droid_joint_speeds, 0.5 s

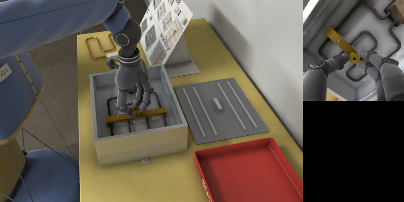R joints 134 36 -118 120 -73 30 112, 639 -170 925, 0 0 -100, 53 85 0, 18, tips 0 -21 176, 15 20 178, -15 19 178. Torso joints 443. Camera 795 -886 1580, -11 75 -65, 99 10 -5

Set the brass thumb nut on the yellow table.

[0.05, -0.02, -0.08, 0.00, 0.07, 0.02, -1.33, 0.98, 0.000, 0.010, -0.005, 0.000, -0.007, -0.004, 0.000, -0.006, -0.003, 0.001]
